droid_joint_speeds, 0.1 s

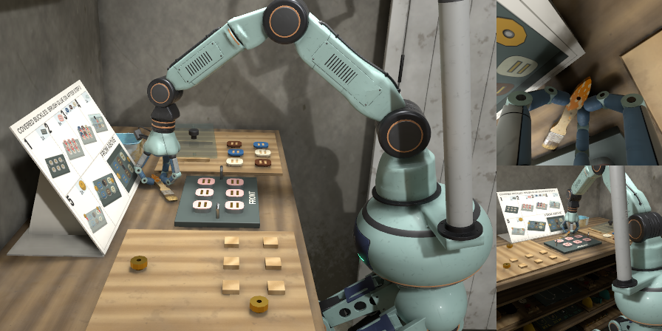R joints 10 33 84 6 47 143, 559 -88 0, 8 3 -100, -91 -40 -9, 16, tips 0 -23 132, 11 10 128, -5 10 128. Torso joints 150. Base. Camera 361 1170 539, -3 -93 -36, -100 2 3

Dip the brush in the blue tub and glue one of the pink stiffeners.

[0.03, -0.22, -0.26, -0.20, 0.41, 0.04, 0.99, 0.000, 0.010, -0.011, 0.000, 0.000, 0.000, -0.008, -0.012, 0.000, 0.001, 0.000, 0.000, 0.00]
